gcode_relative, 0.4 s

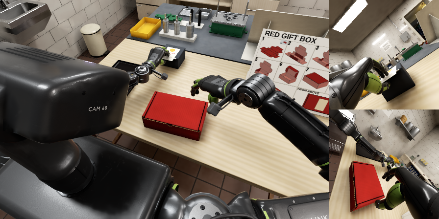R 421 -119 1056, 14 20 -97, 55 80 25, 67, tips 15 6 124, 23 88 126, 6 88 125, -10 40 66, -22 39 59. L 772 173 928, 76 -2 -65, -65 5 -76, 16, tips 15 -31 125, 24 -62 126, 6 -62 126, -10 -40 66, -21 -39 60. Base. Camera -20 -199 1549, 57 29 -77, 40 -92 -5

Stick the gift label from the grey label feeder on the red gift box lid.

T1 G91 G1 X0.0 Y0.0 Z0.0 A0.0 B0.0 C0.0 S67.4
T2 G91 G1 X0.0 Y0.0 Z0.0 A0.0 B0.0 C0.0 S0.0
T2 M100 (thumb) 0.1 -5.4 -0.1
T2 M100 (index) 0.1 7.3 0.2
T2 M100 (middle) 0.0 6.9 0.2
